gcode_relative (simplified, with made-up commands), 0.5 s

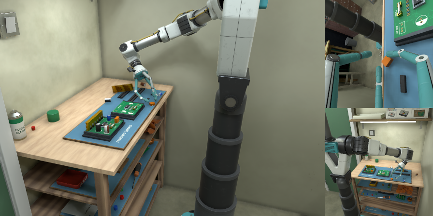R 385 -353 47, -60 55 -58, 43 -39 -82, 38, tips 0 -25 200, 22 13 199, -22 13 200. Base. Camera 17 828 567, 23 -88 -42, -96 -27 3

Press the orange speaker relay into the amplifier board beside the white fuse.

G91 G1 X1.0 Y0.2 Z-20.3 A0.1 B0.1 C0.6 S37.4
